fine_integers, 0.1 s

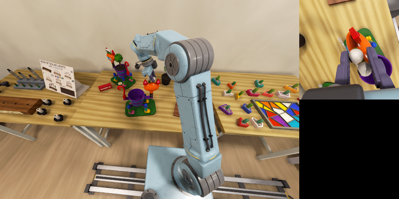R 518 212 300, -10 -40 -91, -98 19 3, 28. Base. Camera 16 192 694, 63 6 -78, 10 -100 0
51842,21243,29958,17720,-21399,3491,2776,0,0,0

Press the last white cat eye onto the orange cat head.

51905,21247,29955,17726,-21408,3514,3578,-2,-16,0
